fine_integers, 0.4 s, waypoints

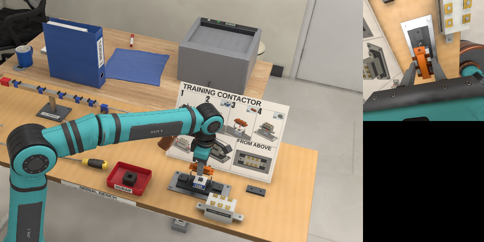R 552 -430 108, 0 0 -100, -99 -11 0, 39. Camera -531 -771 1230, 72 29 -63, 41 -91 6
55244,-42975,10755,-23361,21000,0,3917

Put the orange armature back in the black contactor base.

55224,-43017,7937,-23361,21001,8,2918
